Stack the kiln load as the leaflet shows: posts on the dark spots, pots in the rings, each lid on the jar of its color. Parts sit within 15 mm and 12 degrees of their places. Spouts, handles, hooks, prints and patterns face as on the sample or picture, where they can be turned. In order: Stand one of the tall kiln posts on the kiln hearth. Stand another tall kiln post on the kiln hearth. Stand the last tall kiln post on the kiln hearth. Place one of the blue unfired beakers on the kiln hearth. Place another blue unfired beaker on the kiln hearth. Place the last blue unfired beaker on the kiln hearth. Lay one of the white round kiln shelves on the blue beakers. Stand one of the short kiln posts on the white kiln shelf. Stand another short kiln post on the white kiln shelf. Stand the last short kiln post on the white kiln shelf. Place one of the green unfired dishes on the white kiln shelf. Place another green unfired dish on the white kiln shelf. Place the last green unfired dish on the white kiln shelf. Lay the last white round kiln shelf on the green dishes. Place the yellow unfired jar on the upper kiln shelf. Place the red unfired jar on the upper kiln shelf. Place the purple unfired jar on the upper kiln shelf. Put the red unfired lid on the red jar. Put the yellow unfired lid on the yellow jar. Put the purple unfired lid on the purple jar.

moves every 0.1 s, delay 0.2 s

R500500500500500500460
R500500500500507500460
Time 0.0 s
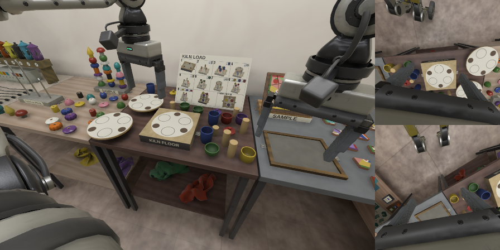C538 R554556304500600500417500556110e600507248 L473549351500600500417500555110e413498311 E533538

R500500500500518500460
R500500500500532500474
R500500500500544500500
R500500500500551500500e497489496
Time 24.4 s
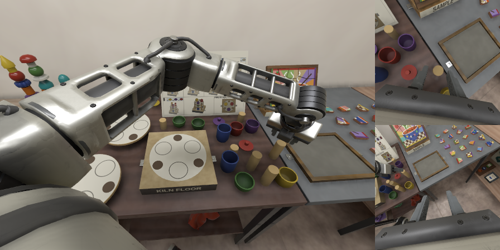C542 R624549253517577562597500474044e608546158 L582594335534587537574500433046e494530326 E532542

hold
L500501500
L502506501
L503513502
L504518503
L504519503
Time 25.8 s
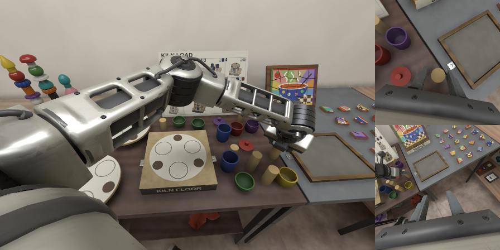C542 R624549253517577562597500474044e608546158 L585605336534587537574500433046e498537323 E532543

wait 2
L500500501500500500492
hold
L500500500
hold
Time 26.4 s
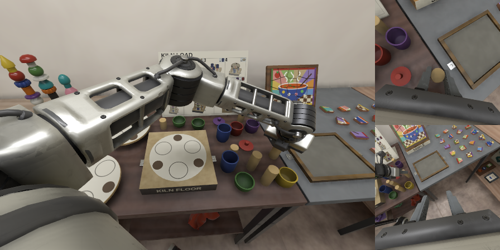C542 R624549253517577562597500474044e608546158 L585605337534587537574500433030e498537323 E532543

hold
L497494500
L493486501
L483476503
L471471504
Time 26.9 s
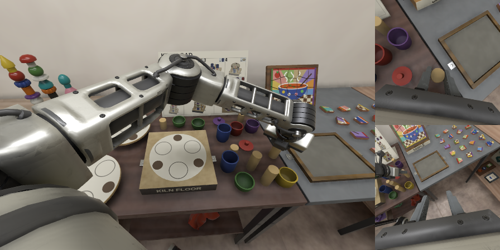C542 R624549253516577562597500474044e608546158 L583602337534587537574500433030e496535325 E532543

L460473506
L453478508e454481517
L448484508e450482514
L446489508
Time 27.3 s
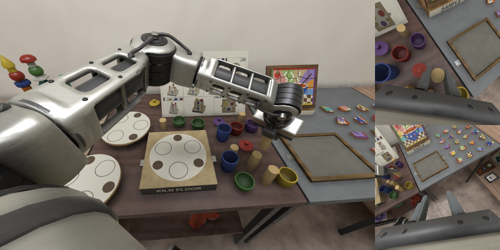C542 R624549253516577562597500474044e608546158 L567591339534586537574500433030e480526332 E532542

L446493508
L446494509
L445494509
L445494509e442498494
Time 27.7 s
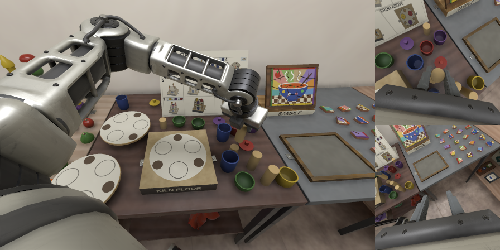C542 R624548253516577562597500474044e609546158 L544586343534586537574500433030e456523336 E532543

L446494508e443498489
L446495508e444502484
L446496508e444506479
L446497508e446508474
